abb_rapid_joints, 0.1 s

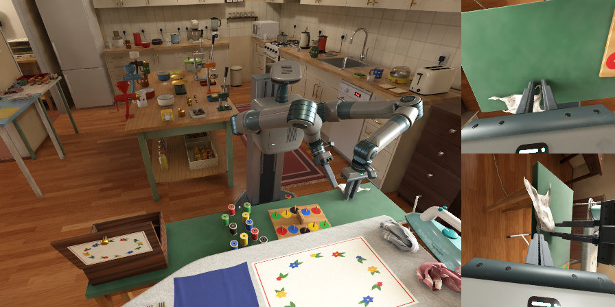R joints 120 -15 -115 132 -124 81 72, 447 128 818, 70 17 -69, 71 -14 69, 2. L joints 113 34 -115 114 105 -72 73, 532 148 813, -4 -1 -100, -1 -100 1, 20. Torso joints 523. Base. Camera 1242 -607 1633, -82 21 -54, 27 96 -3
T_ROB_R: MoveAbsJ [119.8,-15.1,-115.5,132.5,-124.4,81.1,71.5], vmax, fine, tool0;
T_ROB_R: g_MoveTo 1.8;
T_ROB_L: MoveAbsJ [112.8,33.6,-114.9,114.0,105.5,-72.0,73.0], vmax, fine, tool0;
T_ROB_L: g_MoveTo 19.6;
Set_torso [522.9];
Set_base [0.0,0.0,0.0];

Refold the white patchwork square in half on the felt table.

T_ROB_R: MoveAbsJ [119.8,-15.1,-115.5,132.5,-124.5,81.2,71.6], vmax, fine, tool0;
T_ROB_R: g_MoveTo 0.5;
T_ROB_L: MoveAbsJ [112.8,33.6,-114.9,113.9,105.5,-72.0,72.8], vmax, fine, tool0;
T_ROB_L: g_MoveTo 12.6;
Set_base [-0.1,0.0,0.0];
